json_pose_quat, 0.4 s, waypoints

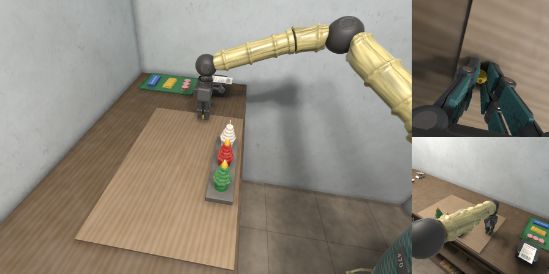R 868 -414 30, 0 0 -100, -28 96 0, 13. Camera 519 374 607, 30 -71 -64, -90 -43 5
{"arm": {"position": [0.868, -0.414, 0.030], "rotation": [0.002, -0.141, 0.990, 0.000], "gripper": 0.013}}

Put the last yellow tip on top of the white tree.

{"arm": {"position": [0.793, -0.349, 0.133], "rotation": [0.003, -0.141, 0.990, 0.000], "gripper": 0.007}}
